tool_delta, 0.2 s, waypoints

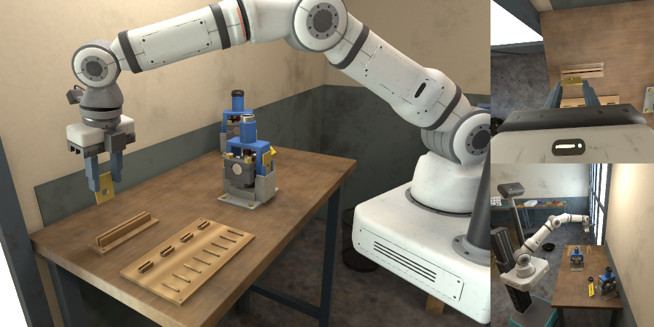R -278 261 608, -15 98 10, 54 0 84, 38. Base. Camera 407, -1 36 93, 100 2 0

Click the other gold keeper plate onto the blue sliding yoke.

R506541435508499458491 B500500500
